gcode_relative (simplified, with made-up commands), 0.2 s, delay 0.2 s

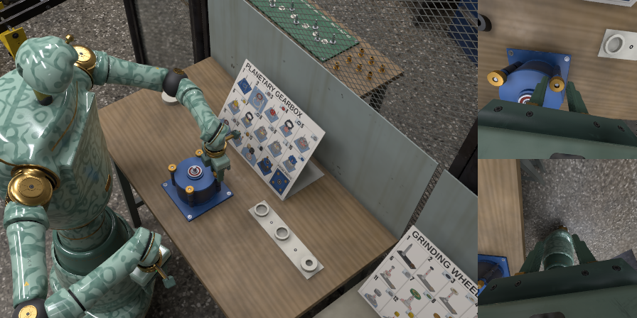R 369 -342 173, 1 1 -100, -50 -87 -1, 55. L 497 67 124, 0 0 -100, 53 -85 0, 36. Base. Camera 639 -918 1511, -4 60 -80, 100 7 0

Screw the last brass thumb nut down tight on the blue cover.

T2 G91 G1 X0.6 Y0.0 Z-0.7 A0.3 B0.3 C25.5 S36.3
